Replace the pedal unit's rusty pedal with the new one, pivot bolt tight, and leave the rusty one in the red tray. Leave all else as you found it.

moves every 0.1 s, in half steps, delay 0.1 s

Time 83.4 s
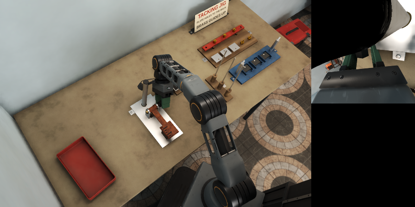C562 R527762386508574433453562563034e556690349

R493504504554500543500
R488504511575500559500
R487502512584500569500
R485500514583500568513
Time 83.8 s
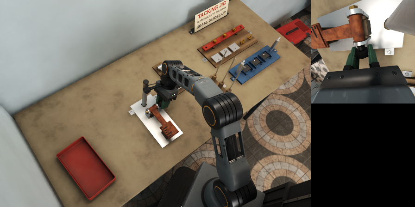C562 R526763387482593469441515579025e562676339

R488496511566500553500
R493496507543500534500
R496498501510500507500
R499500496476500484500
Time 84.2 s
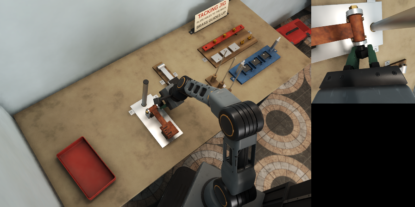C562 R524763389452588507444464574028e571664326

R503504492445498459500
R510502490425500441500
R514500489416500431500
R514496489417500432462
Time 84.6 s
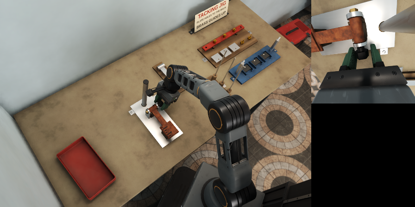C562 R525763387480593469440514579038e566671334

R510496490432500446500
R504496493452500463500
R502498493475500482500
R499500496
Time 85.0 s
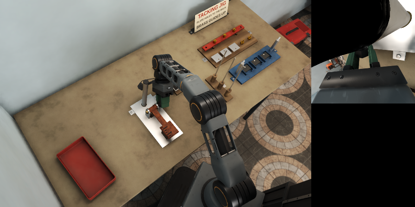C562 R527762386509573432454563562025e556690349

R497502497497500500500
hold
hold
hold
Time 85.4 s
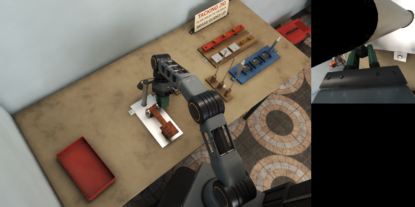C562 R527762386510572431455565561025e555692350

R496504498515500513500
R494506500532500528500
R491508505555500547500
R488508508573500560500
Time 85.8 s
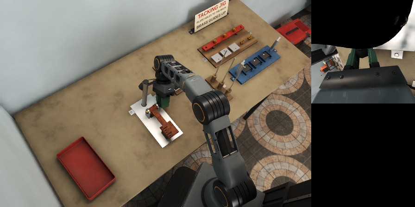C562 R527762387501582443448549570025e557687347

R486506511584500569500
R486502511580498568513
R487500510566500553500
R491500505543500534500
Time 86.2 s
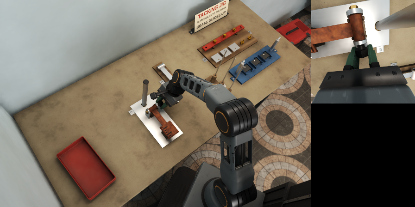C562 R525763389460592496441478578025e568667330

R496500501510500507500
R497502497478500482500
R503504492445498459500
R510502490425500441500
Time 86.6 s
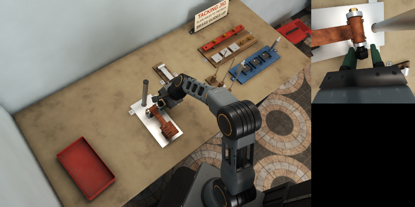C562 R524763389460591496441477578038e570665327

R514500489416500431500
R514496489417500432462
R509496489432500446500
R504496493456500465500
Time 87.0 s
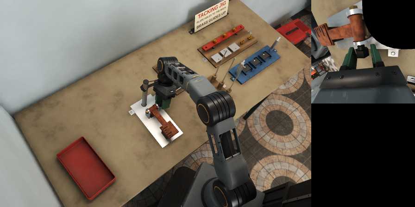C562 R527763387500583444447548570038e560681344

R500498497489500494500
R496504501521500519500
R491506505552500544500
R488506508573500560500
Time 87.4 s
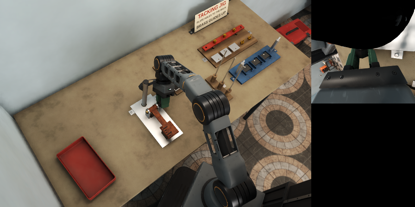C562 R527763387501582443448549570025e558686347

R486504511583500568500
R486500511580500568513
R488498508563500553500
R493498507543500534500
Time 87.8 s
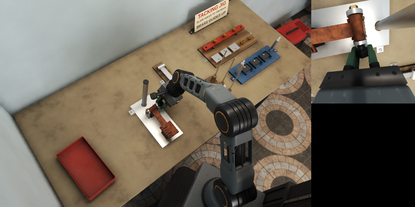C562 R525763389460592496441478578026e568667330

R500498503510500507500
R503500497478500482500
R504504493445500459500
R510504490425500441500
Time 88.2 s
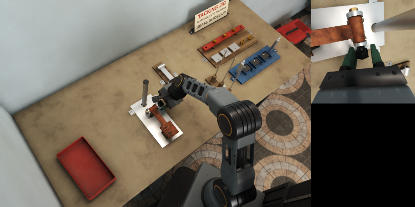C562 R524763389460592496441477578038e570665327

R514500489416500431500
R513496488417500432462
R507496490432500446500
R504496493453500465500
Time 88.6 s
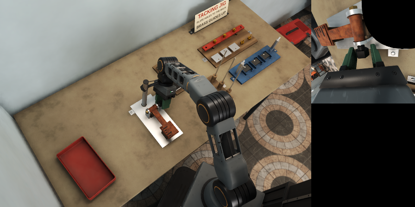C562 R527763387500583444448548570038e560681343

R500498494487500493500
R496504501522500518500
R491504505555500544500
R488504511573498560500
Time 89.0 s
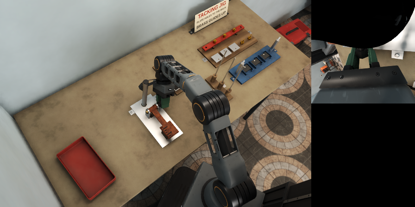C562 R527763386501582443448549570025e558687347

R487502512583498568500
R486498511581500566513
R488496511566500553500
R493496507543500534500
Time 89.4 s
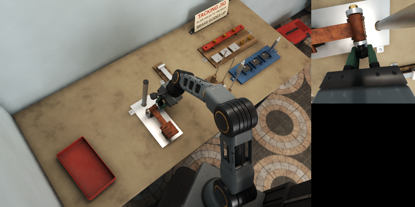C562 R525763389460592496441478578025e568667330

R496498501508500509500
R499500496476498484500
R503504492445498459500
R510502490424500440500
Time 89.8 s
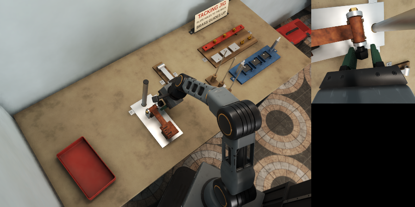C562 R524763389459591496441477577038e570665327

R514500489416500431500
R514496489417500432462
R509496489432500446500
R504498493454500463500
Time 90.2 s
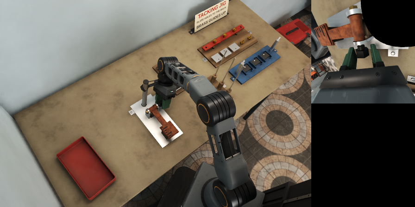C562 R527763387500583444448548570038e560681344

R502500496487500493500
R496502501521500519500
R491504505552500544500
R488506511573500560500
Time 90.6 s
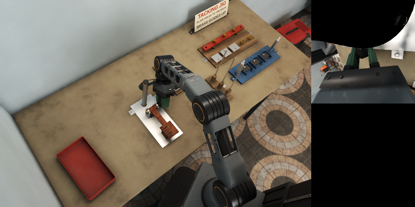C562 R527763387501582443448549570025e558687347

R486504511583500568500
R484500512583498568500
R488498511566500553500
R493496507544500535513
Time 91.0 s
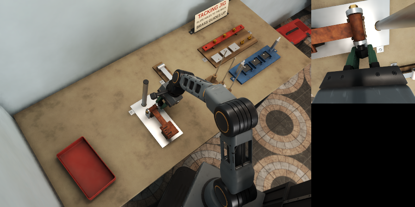C562 R525763389460592497441477578025e568667330

R496498504522500518500
R496498501507500504500
R497498497495500486500
R499500496485502467500
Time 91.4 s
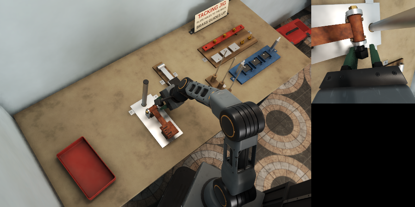C562 R524763389451587509444461573037e571664325

R503498494476504448500
R506498495472506438500
R509494497475506441500
R507496496482504454462
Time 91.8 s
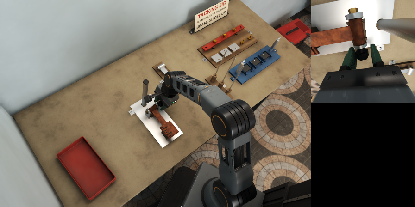C562 R525762388485599494438496579038e566666327

R504496499489502474500
R501498499496502490500
hold
R499500499500500500500
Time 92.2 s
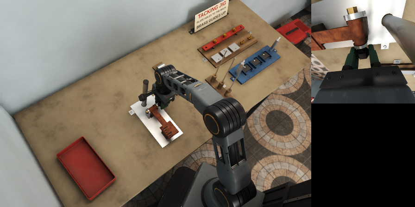C562 R526762388501599487440511579028e561670330

hold
R499500499501500501500
R497502500507500504500
R499502501514500512500
R497502503523500519500
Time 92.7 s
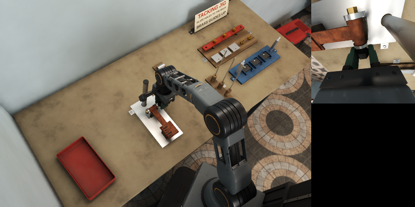C562 R526762388499600490440507580028e562669330

R497500503530500524500
R500500506528500521500
R505500509519500515500
R505500506511500509500
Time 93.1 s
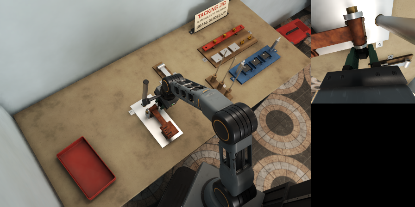C562 R525762389485598509441484579028e566664324

R503500503
R501500501
hold
R503500503499500499500
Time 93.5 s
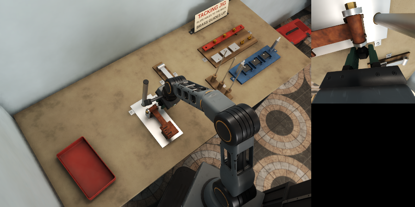C562 R526762389482598512441479578028e567663322

R514500512493500496500
R528500521489500491500
R542500530485500490500
R546500534482500487500
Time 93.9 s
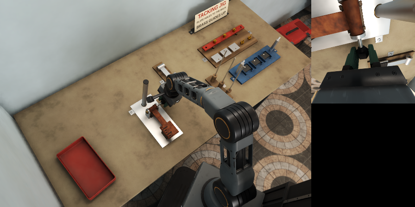C562 R531762393487599505440488579028e568665326

R544500532483500485500
R536504527486500488500
R525516518495500491500
R515532513500500494500
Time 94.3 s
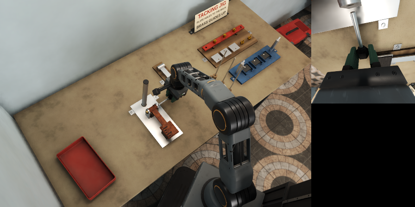C562 R539762398495600496440500580028e568668332

R508540506506500495500
R504540502506500495500
R500532500
R499522501503500497500
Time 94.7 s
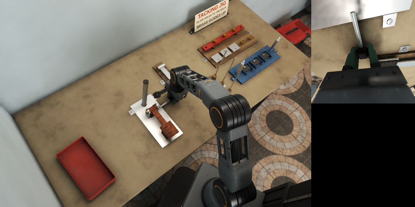C562 R540770399499600498440500580028e567671335

R500510500501500499500
hold
R500502500
hold
R500502500500500500516
hold
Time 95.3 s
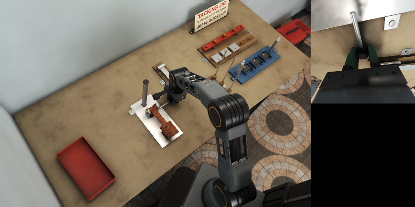C562 R540772399499600499440500580028e566672336

hold
hold
hold
hold
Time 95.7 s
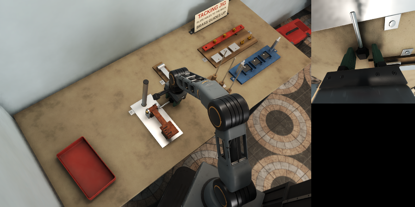C562 R540772399499600499440500580044e566672336

R500494500
R500470500500502500500
R499444496500506500500
R495432486500522500500
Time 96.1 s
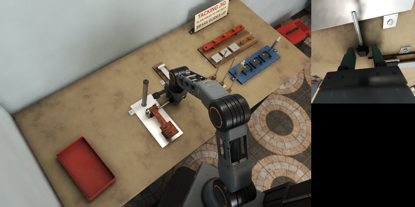C562 R540769399499600499440500580044e566671335

R491438473499540499500
R488452464499556499500
R489466459501564499500
R487476457501566499500
